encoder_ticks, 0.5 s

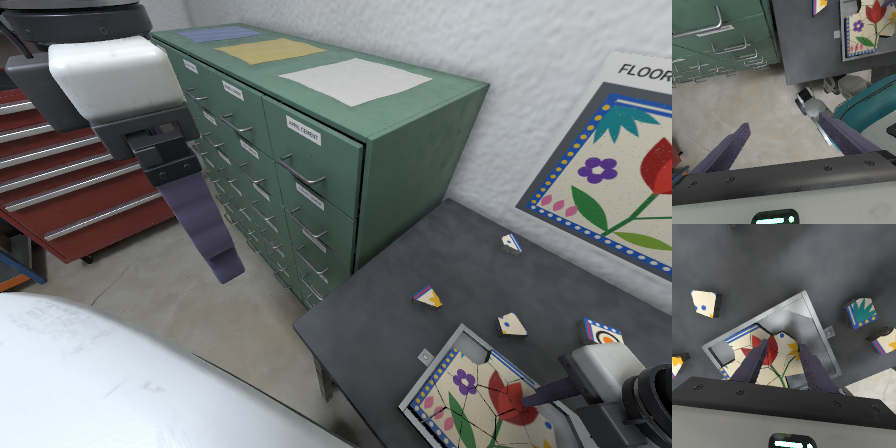R joints 69 64 -78 140 -102 92 134, 292 -228 52, 0 0 -100, -86 -50 0, 59. L joints -4 126 45 131 141 -91 31, 250 240 307, 0 0 -100, -44 -90 0, 128. Torso joints 330. Base. Camera 143 33 500, 63 29 -72, 41 -91 0
2829,2779,1161,3643,890,3099,3577,59,2001,3477,2560,3533,3657,1010,2402,128,330,0,0,2048

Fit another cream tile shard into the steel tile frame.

2881,2647,1164,3388,916,3113,3517,59,2001,3477,2560,3534,3657,1010,2402,128,330,0,0,2048
